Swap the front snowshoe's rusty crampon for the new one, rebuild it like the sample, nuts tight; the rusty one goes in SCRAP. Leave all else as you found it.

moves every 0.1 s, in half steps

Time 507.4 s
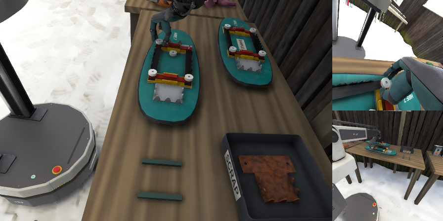C548 R504608436500600500429500570032t515524622i524571623m506571623r491531578l481532570e502554419

hold
hold
Rt500503500i500496500m500497500
Rt500504500i500494500m500495500
Rt500504500i500494500m500495500
Rt500501500i500494499m500495500
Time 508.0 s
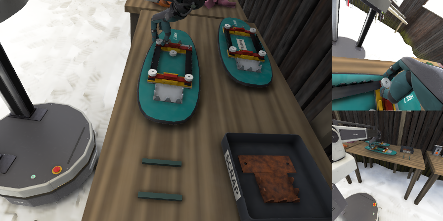C548 R504608436499600500429499570024t515527622i524565623m506566623r491531578l481532570e502554419

Rt500499500i500494499m500495500
Ri500497500m500495500
Rt500504499i499499500m500499499
Rt501511497i499497499m500497498r500499497l501500498
Rt501512497i499496499r500499496l502499496
Rm500496498r500499496
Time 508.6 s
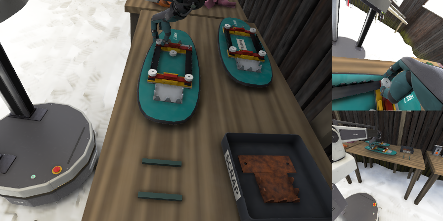C548 R504608436499600500429499570021t515528621i524563623m506564623r491531576l482532568e502554419

R502500500500512498500i499495499m500495498r500499496l502500496
R502500500500536498500m500494498r500499496l501500496
R500500500500562498500i499494499r500499496l501499496
R500502500500590498500r500499496l501499496
R500500500500608500500t501511497r500499496l501500496
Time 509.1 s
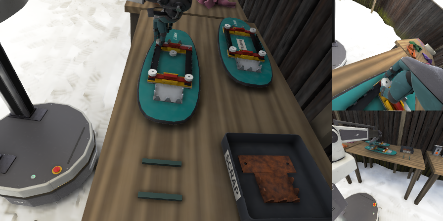C548 R504608436500600499478501598020t515528622i524563623m506564623r492529571l484530561e492554413

R500500500502612500500t501512497i499494499m500493498r500499496
R502500500500612498500t502514496r500499496l500500498
R502500500500612498500r500500496l500500498
R500502500500612498500m499493497r500500496
R500502500500612498500
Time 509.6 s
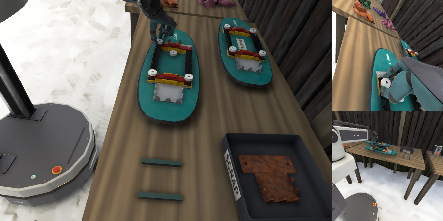C548 R504608436498600500568501573020t514529622i524562623m507564623r492528566l483531557e464553414

R500502500498608498500
R500500500498604498500
R502500500498600498500
R502500500498598498500
R502500500496598499500
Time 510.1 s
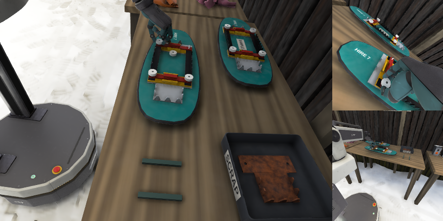C548 R504608436499600501597501475019t514530622i524562623m506565623r492528565l483531556e452553433

R502500498496602501500
R502500498498610500500t504512496i498494498m500491497r500501497
R502500498496612501500
R502500498496614503500
R502500500496614503500
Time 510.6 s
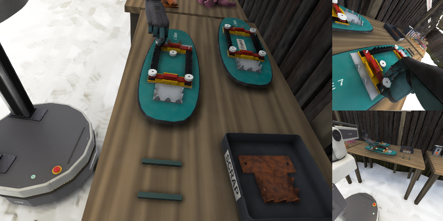C548 R504608436501600501527501404019t516530622i523563623m506565623r492529564l483531556e467553453

R502500500498614502500
R500498500498614502500
R500498500499610504500
R502498500499574504500
R502498500499530504500t500511497i499492499
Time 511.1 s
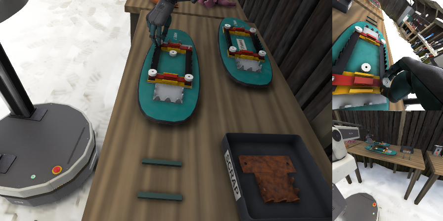C548 R504608435501600499444500417019t516530621i523564623m506565623r492529564l483531556e492554455

hold
hold
Rt500510497i499493498m500492497r500500499
R500498500502498502500t500504499i500498500m500497499
R500496500t501500500i500501500m500501500r499500500l500500499
R500494500500494502500t500499500r499500500l500500499
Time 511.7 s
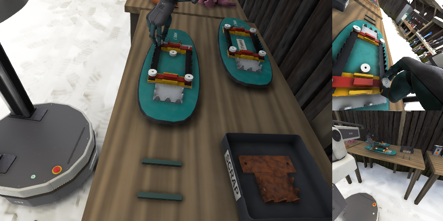C548 R504608435500600500443500418021t516529622i524564623m506566623r492529564l483531556e493554455

R500492500500478500500i500501500m500501500r500500499l500500501
R500494500500458500500t500499500i500501500m500501500r501500500l500500501
R500496500500426500500t500498500i499502500m500502500
R502498500500400500500t499495499i499506499m500504499r500500503l500500502
R500500498500388500500t499496500i499506499m500504499l500500508
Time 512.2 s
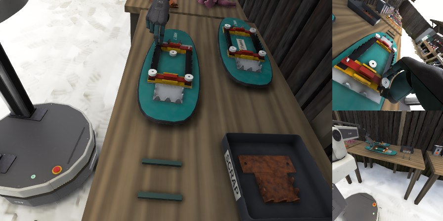C548 R504607436500600500483500401026t516527622i524567624m506569623r493529565l483531556e479552457

R500500500500384500500t499498500i500504499r499501509l500500506
R500500500500384500500i500501499m500501500l500501509
R500500498502386498500i500499499l500501504
R498500498502386498500r500502504l500501507
R498500498502386500500r500501503l500500504
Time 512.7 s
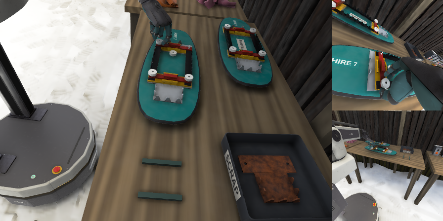C548 R504607437498600500585501448033t515524622i523571623m506572623r492530575l482531566e455552443

R499500496502392500500r500501503l500501504
R501500496504398497500
R501500496504400499500l500501502
R501500496502400500500
R501500496504398499500
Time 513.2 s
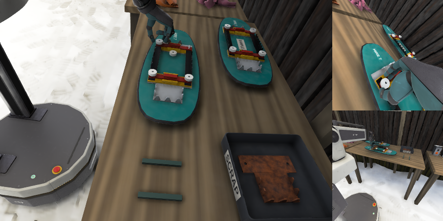C548 R504607436499600498591502542033t515524622i523571623m506572623r492531578l482532570e456552421

R502500498504392501500
R502498498502386502500
R504498497502386502500
R504500497503384504500
R501502496503384504500
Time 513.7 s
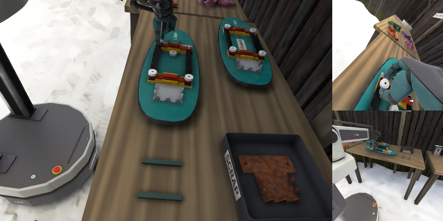C548 R504607436500600498507501600033t515524622i523571623m506572623r492531578l482532570e481552411

R501502496503384504500
R504504497501386504500
R504506497501408504500
R502502498501454504500
hold
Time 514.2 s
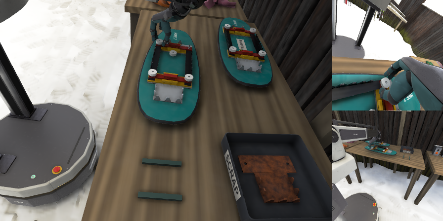C548 R504608436500600500429500571033t515524622i523571623m506572623r492531578l482532570e502554419

hold
hold
Rt500503500i500498500m500497500
Rt500504500i500496500m500496500
Rt500504500m500496500
Rt500504500i500496500m500496500
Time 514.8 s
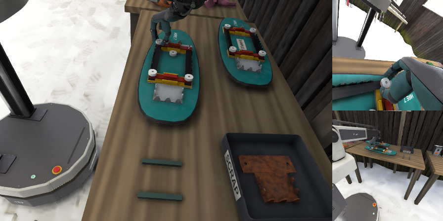C548 R504608436499600500429500571026t515527622i523568623m506568623r492531578l482532570e502554419

Rt500504500i500496500m500496500
Rt500499500i500496500m500496500
Ri500496500m500501500
Rt500503500i500499500m500499500
Rt501511497i500496499m500495498r500499497l501500499
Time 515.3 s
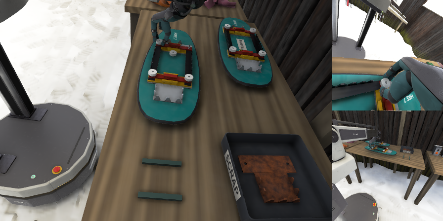C548 R504608436499600500429500571023t515527622i523564623m506566623r492531578l482532570e502554419

Rt501516495i499494498m500492497r500499496l501499496
R502502500500510500500i499493498r500499496l502499496
R502502500502534500500t501514496m499492498r500499496l502499496
R500500498502562498500i499493499r500499496l501499496
R500500500500590498500t501515495i499492498m499492497r500499496l501499496
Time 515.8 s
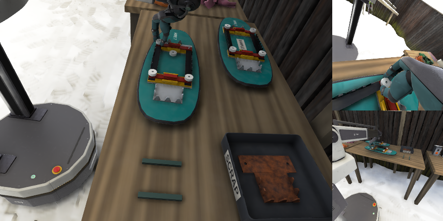C548 R504608436500600500450500586020t515530622i524563623m506565623r492530574l484531564e497554415

R500502500500606500500t501517494i499491498m500490496r500499496l501499496
R500502500500612500500t501519493r500499496l501500497
R502500500500614500500t502520493i498491498r500499496l500500497
R500500500500614498500m499490496r500499496
R500502502498612498500r500499496l500501498
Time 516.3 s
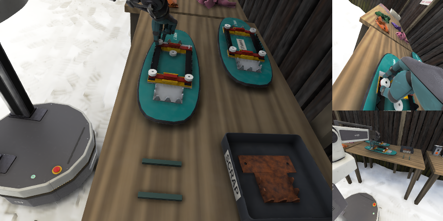C548 R504608436498600500550501586019t515529622i523562623m507564623r492528568l483530559e469553412

R500502500498614498500
R502502500500610498500
R502502500498602498500r500501498l500500499
R500500500498600498500
R502500500498598498500
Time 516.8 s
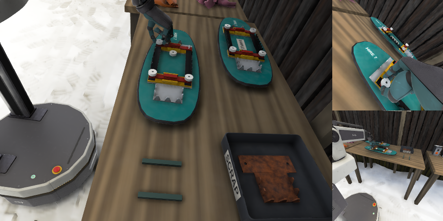C548 R504608436499600501600501502019t515530622i523563623m506565623r492528565l483531557e453553429

R502502500496598499500r499501498
R502500500496604501500
R502500500498610500500
R502500498498612500500
R502500498496614503500
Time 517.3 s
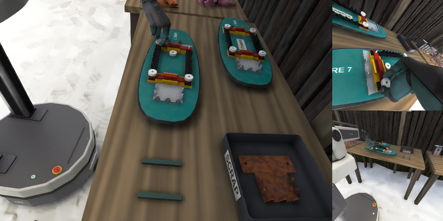C548 R504608436500600502565501424019t514531622i523563623m506566623r492529564l483531556e462553450

R502500500496614503500
R502500498498614502500
R500500498498614502500
R500500500499610504500t505518493m499488495
R500498500499576504500
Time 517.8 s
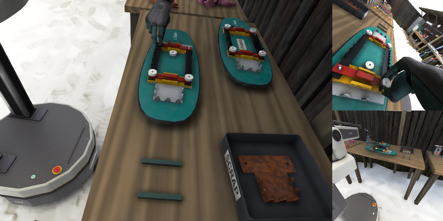C548 R504608435501600500454500411019t513531622i524563623m506566623r492529564l483531556e490554456

R500498500
R500498500500506502500
hold
Rt506515495i498491498m500489496
Rt502506498i499496499m500496498
Rt500499500i500501500m500501500r500500501
R500498500500498502500r500500501
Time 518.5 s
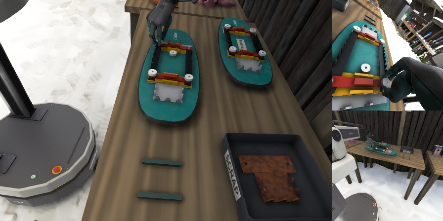C548 R504608436500600499443500418020t512530621i524564623m505567623r492529564l483531556e493554455

R500496500500496502500r500500499
R500494498502482500500t501499500i499501500m500501500r500500499
R500494498502462500500t500498500i499502500m500502500
R500498500500434500500t501494500i499507500m500505500r500500502l500500502
R500504500500410500500t501495500i500507499m501504500r500501507l500500508
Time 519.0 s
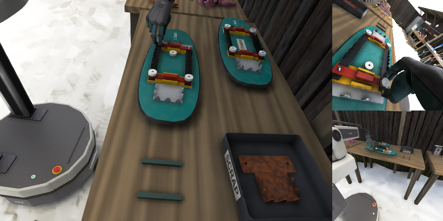C548 R505607436500600500469500405027t513527622i524568623m505570623r492529565l483531557e486553457

R500504500500430500500t502497500i500504499m501502499r500501506l500500506
R500502498500470498500m501499500l500501509
Ri500499500r499501503
R502500498500500500500r499501503l500501505
Rr500501503l500501505
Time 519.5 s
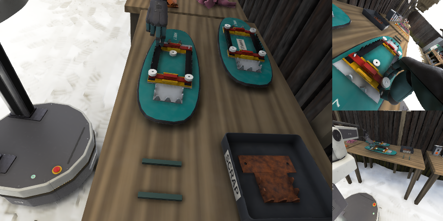C548 R504608436500600500501500400032t515524622i524571623m506571623r491531574l482531567e477553457

Ri500501500m500498499r500501504l500501504
Rt500504500i500498500m500495499
R499500496i500497500m500495500
Rt500504500
R501500496t500504500i500497500m500496500
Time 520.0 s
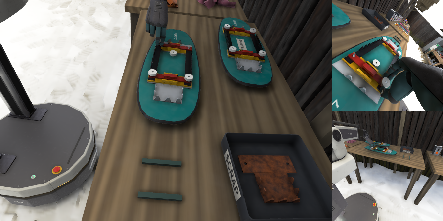C548 R504608436500600500500500400025t515527622i524569623m506567623r491532578l482532570e477553457

Ri500497500m500495500
R502500498500502498500t500499500i500497500m500499500
R502500498500520498500i500497500m500501500
R502500498500546500500i500497500
R502500498500572502500i500496500
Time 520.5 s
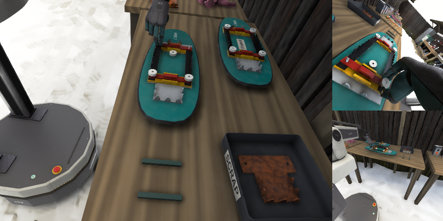C548 R504608435501600500476500403024t514526622i524564623m506566623r491532578l482532570e481554457

R502500498500586502500i500498500
R502500498500562500500t501507498m500495498r500499499l501500500
R500500498500526502500t502514496i499495499m500491497r500499496l501500497
Rt502517495i498493498m499489496l502499496
Rt502517494i498492497m499489496r500499496
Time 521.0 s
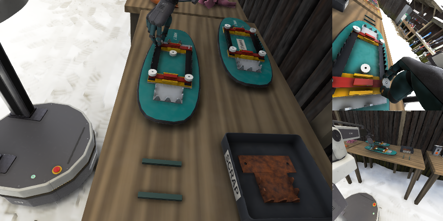C548 R504608435500600500442500418020t515529621i524563623m507566623r492531576l482531568e493554455

Rt502515495i499493498m499491497r500499497l501500497
Rt501506499i500497500m500496499r500500499l500501500
R500498498500498500500t500499500i500500501m501500500r500501502l499501502
R500498498t500499500i500501500m501501500
R500496498500498500500t500499500m500501500
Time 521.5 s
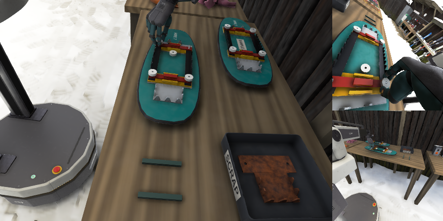C548 R504608435500600499443499418023t515528622i524564623m507567623r492531576l482532568e493554455

R500494498500484500500t500499500i500501500m500501500
R500494498500464500500t500498500i500503500m500502500
R500496500502436500500t500497500i499504500m500503500
R502500500502412500500i499504500m500503500l500500501
R500504500500402500500i500504499r500500501l500500502
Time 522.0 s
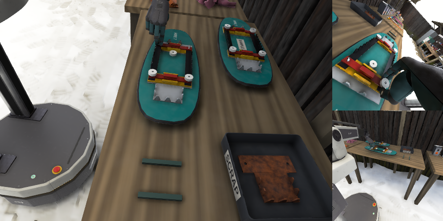C548 R504607436499600500496500400030t515525622i524568623m507571623r492531576l482532568e481553457

R500506500500402500500
R500504500500432498500i500502500l501501502
Rr500500501
hold
R502502498500500500500m500500499l500500501
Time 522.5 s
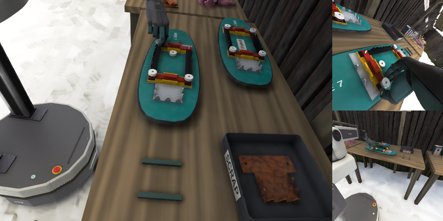C548 R504608436500600500534500406032t515524622i524571623m507571623r492531578l482532570e468553454

hold
Ri500498500m500498500
Rt500504500i500495500m500495500
Ri500494500
Rt500504500i500494500m500495500
Rt500504500i500494499m500499500
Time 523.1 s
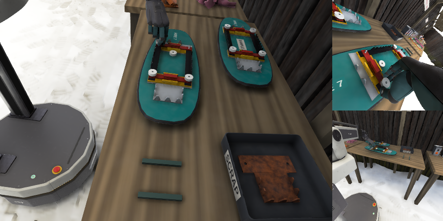C548 R504608436500600500534500406023t515528622i524565623m507567623r492531578l482532570e468553454

Ri500494499
Rt501504499i499497500m499496499r500500499
Rt501511496i499494499m499492497r500499496l501500497
Rt502513496i499493499m499492497l502499496
R500500498502520500500t501513496i499492498m500491497r500499496
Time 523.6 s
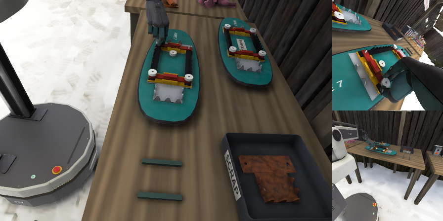C548 R504608436500600500532500405020t515530621i524563623m506565623r492531575l483531567e468553454

R500500498502546500500t501513496r500499496l502499496
R502502498500568500500t502514496i498492498r500499496l501499496
R502500498500586500500t504515495i498492498m500490497r500499496l501499496
R499500496500594502500t506517494i498491498m499489496r500499496l501499496
R499500496500592502500t508518493i497490497m499488495r500499496l501500497
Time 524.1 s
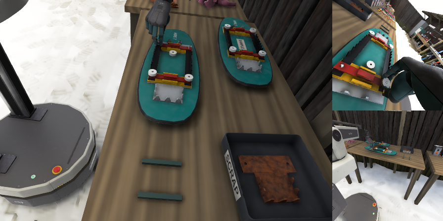C548 R504608435500600500460500408018t510530621i525561623m506565623r492529570l484530561e486554457

R500500498500564502500r500499496
R500500500500526502500t510518494r500499496l500501498
R500498498t511518494i497491498m500487495r500499496
hold
Rt511516495i498492498m500489496l500500499
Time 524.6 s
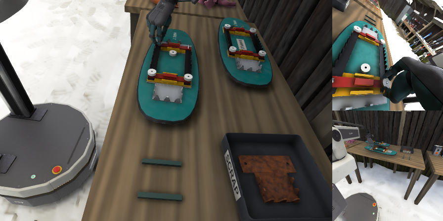C548 R504608435500600500443500418018t509530621i524561623m507565623r492528566l483531558e493554455

Rt505507498i499497499m499496498r500501500
Rt500501500i500501500m499500500r500500501l500500501
Rt500499500m500501500
Ri500501500m500501500r500500501
Rt501499500i500501500m500501500
Rt501498500i500502500m500502500
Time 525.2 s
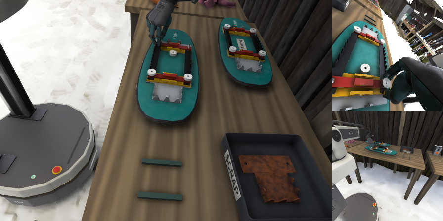C548 R504608435500600500443500418023t508528621i525564623m506568623r493528567l483531558e493554455

Rt503494500i500507500m500505500r500501502l500500502
Rt504495500i499507500r499500503l500500506
Rt504497500r499500503l500500505
Rt503500500r499501503l500500506
Rt502500500i500501500r500501503l500502507
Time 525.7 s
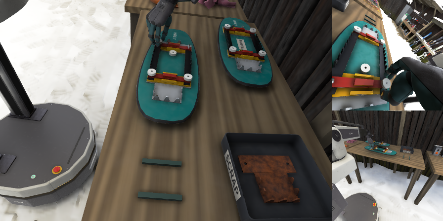C548 R504608435500600500443500418034t513523621i524571623m506572623r492529572l483530565e493554455

Ri500501500r500501503
R502486498t501500501r500501503l500502504
R502470498500498500500r500501502
R507466493500474500500r500501502l500501502
R514472487500446500500
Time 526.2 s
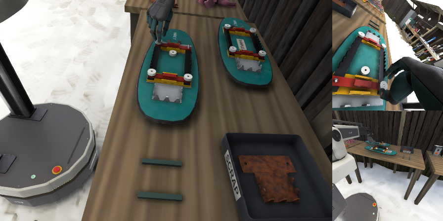C548 R505602435500600500455500411034t514523622i524572623m506572623r492531578l482532570e492549455

R517482484500426500500
R521494482500416500500
R521500482500414498500
R521502482500414498500
R520502480500412500500
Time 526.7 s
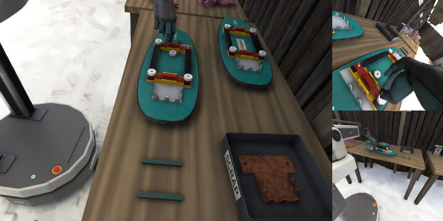C548 R510601431499600500524500403034t514523622i524572623m506572623r492531578l482533570e476547451

R522500479502412500500
R522500479502414498500
R522502479502412498500
R521508482502416498500
R519512482502424498500
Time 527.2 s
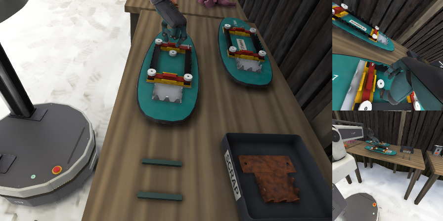C548 R516602426499600500591501458034t514523622i524572623m506572623r492531578l482533570e466548433

R514522487502448498500
R507532493502476498500
R502526498
hold
R502502498500500500500
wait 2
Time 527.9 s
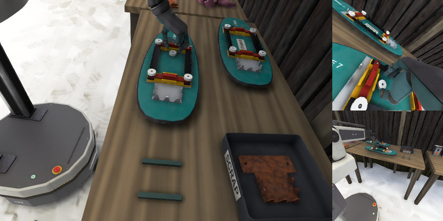C548 R518607424500600500597500474034t514523622i524572623m506572623r492531578l482533570e466552427

R500510498
R502520498
R502524498
R502522498
R502514498
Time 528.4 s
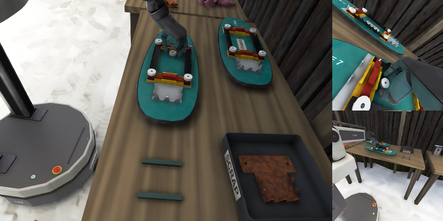C548 R518611424500600500597500474034t514523622i524572623m506572623r492531578l482533570e466556426

hold
hold
R500500500t501502500m500498500
Rt501505500i500497500m500494500
Rt500506500i500496500
Rt500505500i500496500m500494500
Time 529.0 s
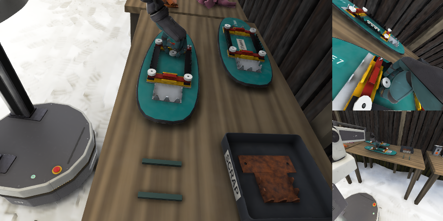C548 R518612424500600500597500474027t515527622i524570623m506568623r492531578l482533570e466557427

Rt500505500i500496500m500494500
Rt500500499i500496500m500499499
Rt500500499i500496500
Ri500495500
Rt500504500i499500500m500497500
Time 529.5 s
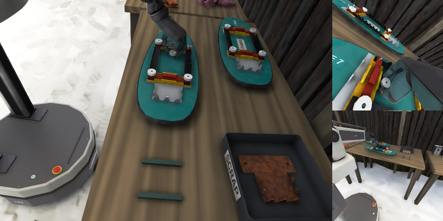C548 R518612424500600500597500474023t515527622i524564623m506566623r492531578l482533570e466557427

Rt501510498i499498499m500495499r500500498l501499499
Rt502515496i499495499m500493498r500499496l501499496
Rt501511497m500494498l502499496
Rr500499496l502499496
R502496498t500509497r500499496l501500496
